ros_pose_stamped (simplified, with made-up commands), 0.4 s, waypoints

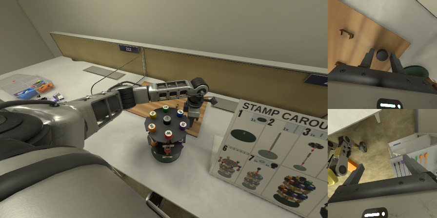R 57 -572 282, 0 0 -100, 0 -100 0, 110. L 491 115 33, 0 -1 -100, -93 -36 0, 46. Base. Head 31 45. Camera 110 43 481, 61 37 -70, 52 -85 0
right_pose: {position: {x: 0.0570, y: -0.5716, z: 0.2821}, orientation: {x: -1.000, y: 0.000, z: 0.000, w: 0.000}}
right_gripper: {position: 0.1100}
left_pose: {position: {x: 0.4909, y: 0.1154, z: 0.0331}, orientation: {x: 0.825, y: -0.565, z: 0.001, w: 0.002}}
left_gripper: {position: 0.0456}
base: {forward: 0.0000, left: 0.0000, turn_left: 0.000}
head: {pan: 0.549, tilt: 0.779}

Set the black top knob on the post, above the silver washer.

left_pose: {position: {x: 0.4912, y: 0.1154, z: 0.0333}, orientation: {x: 0.825, y: -0.565, z: 0.001, w: 0.002}}
left_gripper: {position: 0.0355}
head: {pan: 0.547, tilt: 0.779}
